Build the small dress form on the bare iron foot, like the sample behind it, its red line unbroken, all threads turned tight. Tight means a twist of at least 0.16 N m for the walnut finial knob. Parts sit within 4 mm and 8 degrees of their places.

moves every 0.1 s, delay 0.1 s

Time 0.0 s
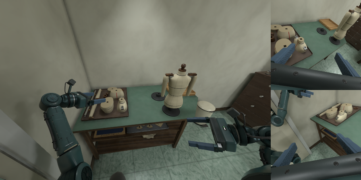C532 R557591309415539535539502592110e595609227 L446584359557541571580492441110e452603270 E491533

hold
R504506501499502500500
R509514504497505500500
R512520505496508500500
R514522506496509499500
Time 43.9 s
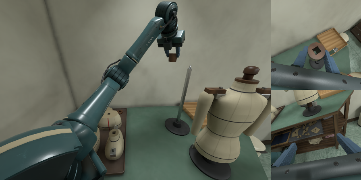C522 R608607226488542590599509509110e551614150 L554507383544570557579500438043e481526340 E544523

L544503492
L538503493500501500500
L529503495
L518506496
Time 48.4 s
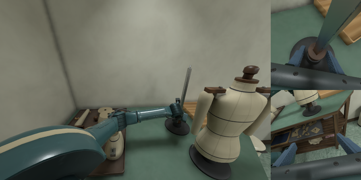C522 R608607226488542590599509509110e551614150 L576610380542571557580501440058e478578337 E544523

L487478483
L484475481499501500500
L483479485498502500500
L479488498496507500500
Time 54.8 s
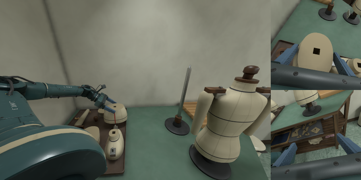C522 R608607226488542590599509509110e551614150 L468589383578561510513499401095e401529311 E544523

L518488502
L509494501
hold
hold
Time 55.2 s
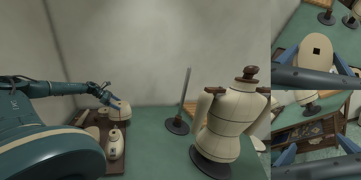C522 R608607226488542590599509509110e551614150 L474585384578561510513499401095e402529312 E544523

B500500499
L500499500 B500500489
B501501472
B501502456
B501502445
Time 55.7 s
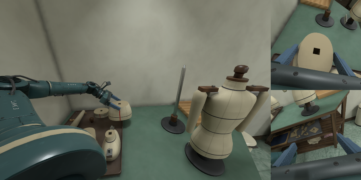C522 R608607226488542590599509509110e553614151 L474585384579561510513499401095e400529311 E544523

B501501442
B502501447
B501501459
B501501476
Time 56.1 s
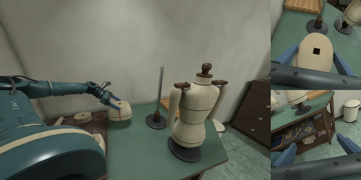C522 R608607226488542590599509509110e552614151 L474585384578561510513499401095e400529311 E544523

hold
hold
hold
hold
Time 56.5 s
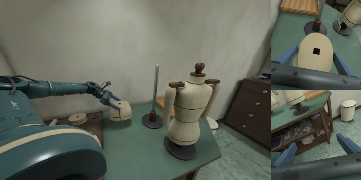C522 R608607226488542590599509509110e551614150 L474585384578561510513499401095e402529313 E544523

hold
L508487506500505499500
L517473512499510498500
L522465516499509499500
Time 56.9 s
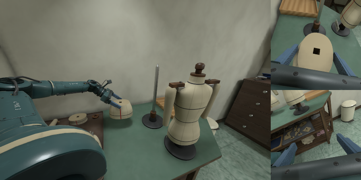C522 R608607226488542590599509509110e551614150 L477581385579561505508499400095e403531314 E544523

L524462518500504498500
L523461518501500498500
L522460517501497498500
L523458517501495498500
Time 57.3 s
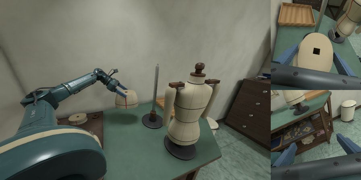C522 R608607226488542590599509509110e551614150 L486565393580560500502498400095e410547325 E544523

L524456517501493498500
L524454515501491499500
L522453514501489500500
L520453513501486501500
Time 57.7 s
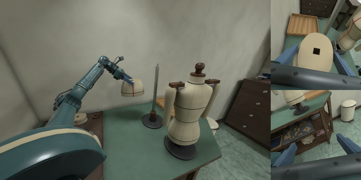C522 R608607226488542590599509509110e551614150 L497546400580559510514499401095e426556336 E544523

L519454511500484501500
L518454509500486501500
L516457507501489501500
L514463504501494500500
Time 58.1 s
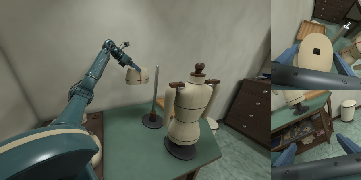C522 R608607226488542590599509509110e551614150 L505526405574561527534500406095e439547342 E544523

L511472501
L506485500
hold
L500499500500500500500
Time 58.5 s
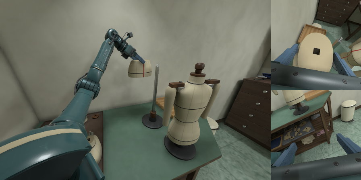C522 R608607226488542590599509509110e551614150 L509516406573561530538500407095e448539344 E544523

L500499499
L500496499
L499484500
L500470500
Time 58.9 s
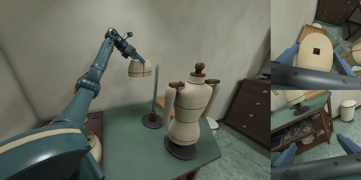C522 R608607226488542590599509509110e551614150 L509515406573562530538500407095e448539344 E544523

L501459499
L502455499
L508458495
L518465491
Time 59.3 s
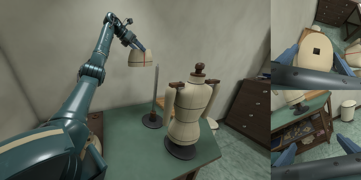C522 R608607226488542590599509509110e551614150 L509497405573561530537500407095e457523341 E544523

L530481486
L538495481500501500500
L538503482
L534503483500501500500
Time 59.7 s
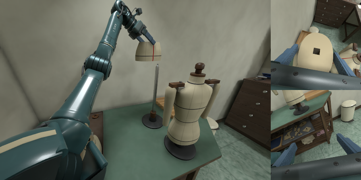C522 R608607226488542590599509509110e551614150 L523491398573562529537500407095e465515338 E544523

L526503486500501500500
L519504490
L511508495
L505511498
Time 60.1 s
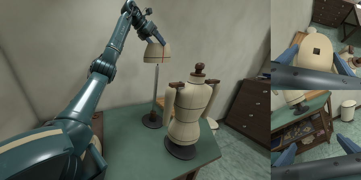C522 R608607226488542590599509509110e551614150 L534493393573562529536500407095e469519340 E544523

L500512499
L499512499500501500500
L499512500
L500511500
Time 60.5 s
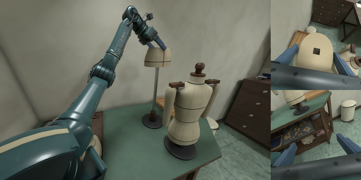C522 R608607226488542590599509509110e551614150 L535499393573562528536500407095e467525342 E544523

hold
L500501499
hold
hold
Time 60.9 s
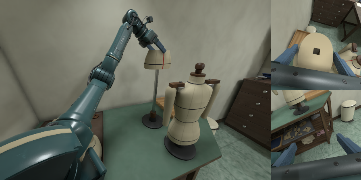C522 R608607226488542590599509509110e551614150 L535501393573562528535500406095e466528343 E544523

L500514501500499500500
L500530501500498500500
L499539502500498500500
L499540500
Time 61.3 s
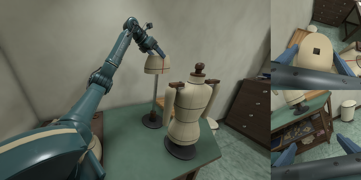C522 R608607226488542590599509509110e551614150 L535510393573562529537500407095e463533344 E544523

L500541499
L500542500500500500500
L500542500e483528498
L500542500
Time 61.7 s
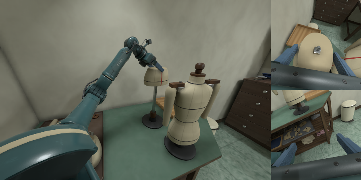C522 R608607226488542590599509509110e551614150 L535529393573562530538500407095e454547345 E544523

L500541500
L499541500
L499541500
L500541500
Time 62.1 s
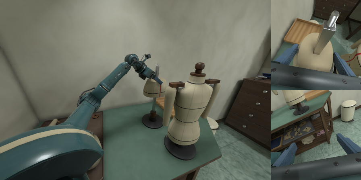C522 R608607226488542590599509509110e551614150 L535548393573562530538500407095e446557343 E544523

L500541499
L500542499
L499542500
L499540500
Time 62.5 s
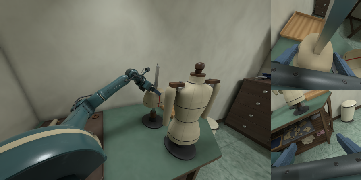C522 R608607226488542590599509509110e551614150 L535567393573562530538500407095e439564340 E544523

L500533500
L500526500
L500518499
L499512499
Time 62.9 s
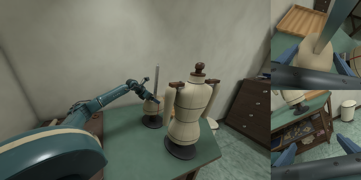C522 R608607226488542590599509509110e551614150 L535581393573562529538500407095e435569337 E544523

L499506500
hold
hold
L500500500500500500515
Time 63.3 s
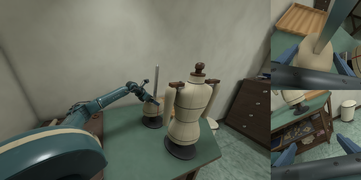C522 R608607226488542590599509509110e551614150 L535583393573562530538500407095e434569337 E544523

hold
hold
hold
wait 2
L490491495
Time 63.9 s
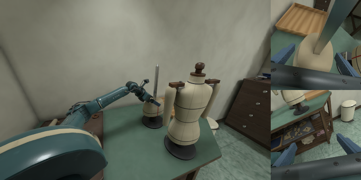C522 R608607226488542590599509509110e551614150 L535583393573562530538500407110e434569337 E544523

L478481491
L470477489
L468480490499500501500
L465491496495502506500
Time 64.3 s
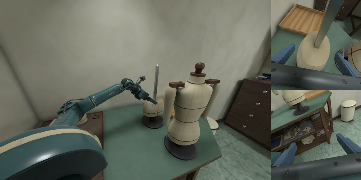C522 R608607226488542590599509509110e551614150 L527577390573562530538500408110e426564334 E544523

L461504502491505511494
L456511504490506513500
L451512504491505514500
L448512504492504514500
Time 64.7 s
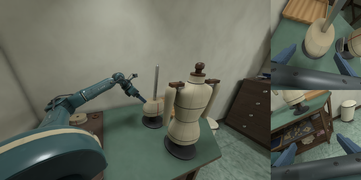C522 R608607226488542590599509509110e551614150 L509577389565574519533495406104e419558331 E544523

L447513504493504514500
L447513504495504514500
L447512503496503513500
L446512503497503513500
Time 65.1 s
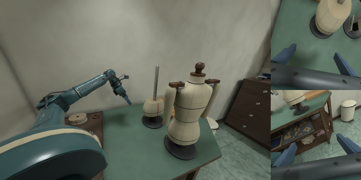C522 R608607226488542590599509509110e551614150 L486582391549587507528491404104e415553329 E544523

L446512503498503513500
L446512502498503514500
L445512501498502514500
L446511501499502514500
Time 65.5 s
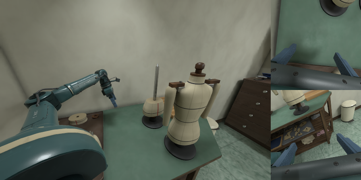C522 R608607226488542590599509509110e551614150 L462587392531595501525493404104e411548326 E544523

L446511501500503514500
L446511500500503514500
L446511500500503513500
L447510500500502509500
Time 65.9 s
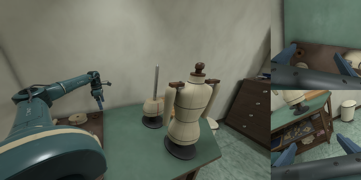C522 R608607226488542590599509509110e551614150 L437592392511599499523497403104e407542322 E544523

L448510499501501506500
L448510498
L449510498500500501500
L451510497
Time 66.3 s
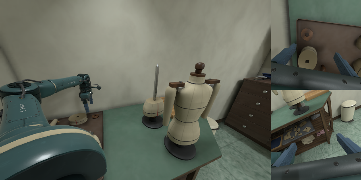C522 R608607226488542590599509509110e551614150 L414597392501600500521500402104e404535317 E544523

L453511497
L461509497
L472508498
L485505499
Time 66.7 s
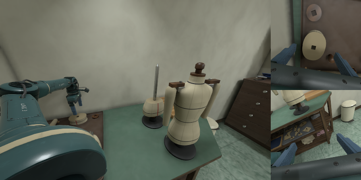C522 R608607226488542590599509509110e551614150 L393602390501600500521500402104e404535317 E544523

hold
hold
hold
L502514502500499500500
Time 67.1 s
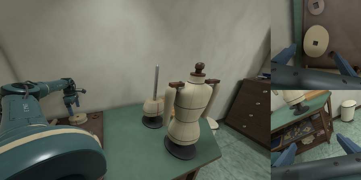C522 R608607226488542590599509509110e551614150 L390603390501600500521500402104e404536317 E544523

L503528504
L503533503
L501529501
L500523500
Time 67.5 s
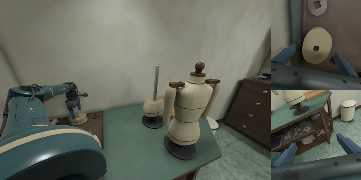C522 R608607226488542590599509509110e551614150 L390613391501600500522499402104e405540319 E544523

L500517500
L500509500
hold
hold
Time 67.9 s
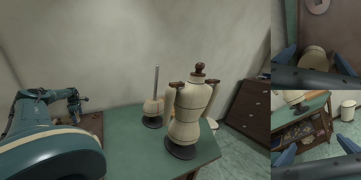C522 R608607226488542590599509509110e551614150 L391620391501600500522500402104e406543321 E544523

L500489500
L500477500
L500470500
L500470499
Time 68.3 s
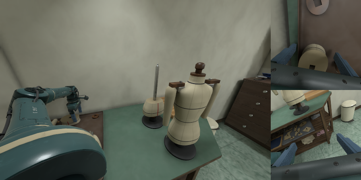C522 R608607226488542590599509509110e551614150 L390615391501600500522500402104e406541320 E544523

L498471498499501500500
L494474496499502500500
L482483493499502500500
L471494492
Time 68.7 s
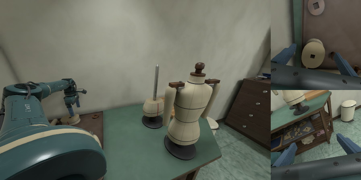C522 R608607226488542590599509509110e551614150 L389603390500600499520499402104e404537318 E544523

L472503496
L480507500501498500500
L490506501
L497502500
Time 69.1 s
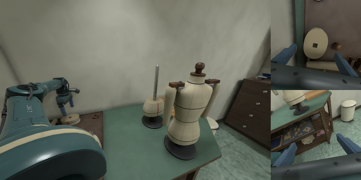C522 R608607226488542590599509509110e551614150 L378602388501600499520499402104e405539319 E544523

hold
hold
L500515500501500500500
L500529501
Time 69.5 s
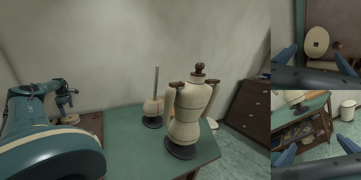C522 R608607226488542590599509509110e551614150 L378603388501600500521499402104e405539319 E544523

L500533501500501500500
L499529500
L500522500
L500516500
